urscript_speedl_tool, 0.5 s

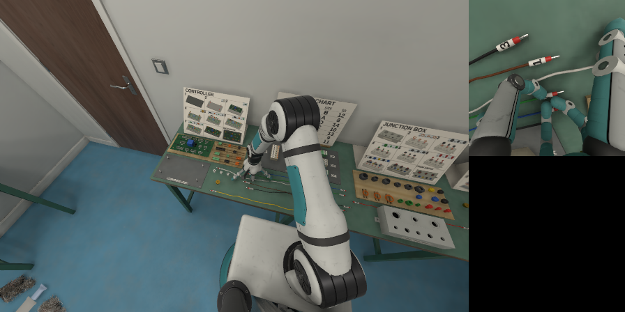R 102 909 472, 0 100 1, -4 -1 100, 12, tips 0 -14 133, 112 -37 130, 9 12 133, -9 10 131, -111 -36 131. Base. Camera 1760, 0 83 55, 100 0 0

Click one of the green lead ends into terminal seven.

speedl(in_tool([0.000, 0.000, 0.000, 0.00, 0.00, 0.00]), a=5)
rq_move(255)
set_thumb([0.000, 0.005, 0.001])
set_index([0.000, 0.000, 0.000])
set_middle([-0.003, -0.004, -0.001])
set_ring([0.003, -0.001, 0.000])
set_little([0.000, 0.000, 0.000])
set_base([0.000, 0.000, 0.000])
